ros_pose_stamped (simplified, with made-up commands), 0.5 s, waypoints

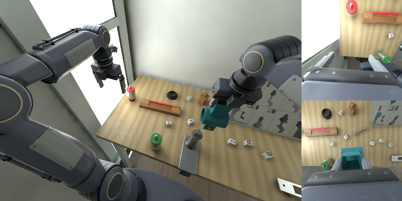R 399 -113 1184, 25 2 -97, 8 -100 0, 50. L 382 342 1145, 0 0 -100, 0 -100 0, 110. Base. Camera 46 28 1520, 63 23 -74, 35 -94 0
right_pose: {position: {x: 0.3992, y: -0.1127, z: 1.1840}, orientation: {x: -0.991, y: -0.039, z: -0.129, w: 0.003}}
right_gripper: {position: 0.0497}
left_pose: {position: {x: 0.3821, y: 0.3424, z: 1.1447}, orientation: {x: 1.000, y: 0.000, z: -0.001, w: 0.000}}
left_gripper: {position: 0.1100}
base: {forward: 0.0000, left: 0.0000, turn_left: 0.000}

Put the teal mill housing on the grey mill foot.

right_pose: {position: {x: 0.3716, y: -0.0812, z: 1.1866}, orientation: {x: -0.991, y: -0.002, z: -0.131, w: -0.001}}
right_gripper: {position: 0.0398}
left_pose: {position: {x: 0.3825, y: 0.3427, z: 1.1445}, orientation: {x: 1.000, y: 0.000, z: -0.001, w: 0.000}}
base: {forward: 0.0000, left: -0.0001, turn_left: 0.000}
